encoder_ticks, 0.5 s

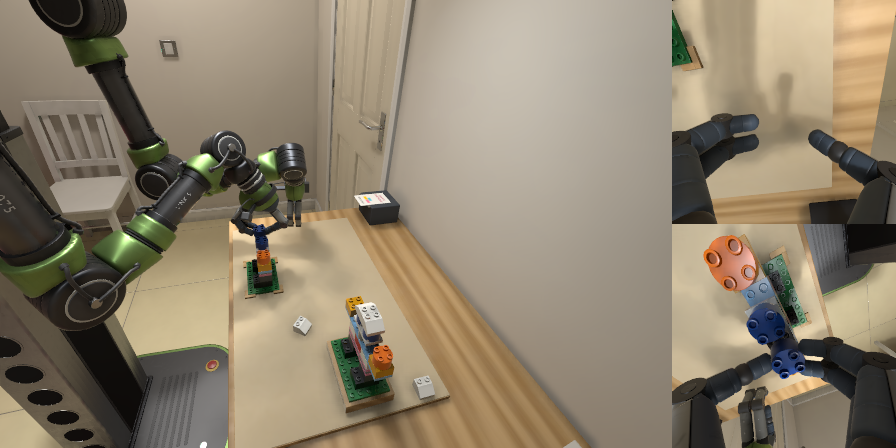R joints -46 0 119 -28 -94 -122, 385 50 142, -4 16 -99, -95 29 9, 22, tips 0 -18 127, 12 22 131, -12 21 130. L joints -12 4 102 -41 -102 -99, 492 205 74, 0 0 -100, 19 98 0, 48, tips 0 33 129, 12 -32 130, -12 -32 131. Torso joints 630. Base. Camera 409 -617 601, 21 81 -55, 97 -22 5
1522,2045,3402,1731,973,659,22,0,-18,127,12,22,131,-12,21,130,1910,2096,3204,1581,882,916,48,0,33,129,12,-32,130,-12,-32,131,630,0,0,2048

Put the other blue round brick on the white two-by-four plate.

1546,2054,3386,1767,967,632,7,0,-2,120,12,3,119,-12,3,119,1910,2096,3204,1580,882,916,48,0,32,129,12,-32,130,-12,-32,131,630,0,0,2048
